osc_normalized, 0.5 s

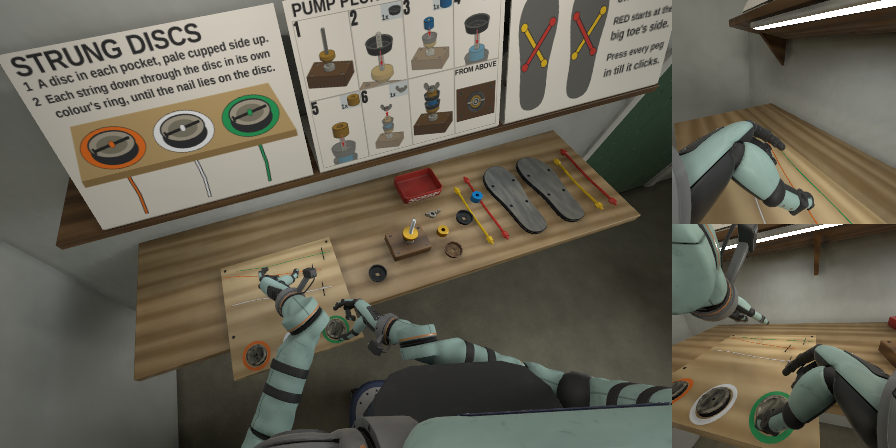R 292 208 43, -10 76 -64, 99 13 1, 39, tips 13 4 105, 12 75 105, 5 37 62. L 412 346 89, 76 -10 -64, -13 -99 0, 42, tips 13 -2 104, 13 -77 105, 5 -36 62. Base. Camera 80 192 802, 54 1 -84, -5 -100 -4

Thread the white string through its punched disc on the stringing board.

[0.156, -0.271, 0.104, -0.020, 0.006, -0.091, 0.03, 0.000, 0.000, 0.000, 0.000, 0.000, 0.000, 0.000, 0.000, 0.000, 0.001, -0.002, 0.002, 0.000, 0.000, 0.000, -0.05, 0.000, 0.000, 0.000, 0.000, 0.000, 0.000, 0.000, 0.000, 0.000, 0.000, 0.000, 0.000]
